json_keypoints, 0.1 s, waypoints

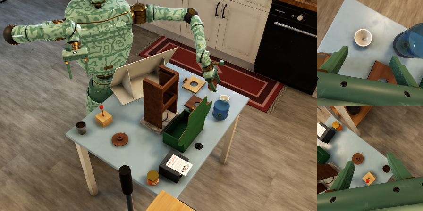R 528 -219 450, 53 -7 -84, -14 -99 0, 67. L 546 557 136, 36 36 -86, 72 -70 1, 87. Base. Camera 1701 -325 1402, -64 28 -72, 39 92 1
{"right": {"points": [464.2, -210.4, 551.4, 534.5, -175.9, 450.5, 522.2, -262.4, 450.2]}, "left": {"points": [502.5, 514.3, 239.7, 584.0, 519.8, 136.8, 507.4, 594.6, 135.8]}, "base": [0.0, 0.0, 0.000]}

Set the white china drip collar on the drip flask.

{"right": {"points": [464.2, -210.2, 551.1, 534.5, -175.7, 450.2, 522.0, -262.3, 449.8]}, "left": {"points": [509.5, 539.5, 188.8, 593.3, 552.8, 88.4, 512.9, 623.3, 87.6]}, "base": [0.0, 0.1, 0.000]}
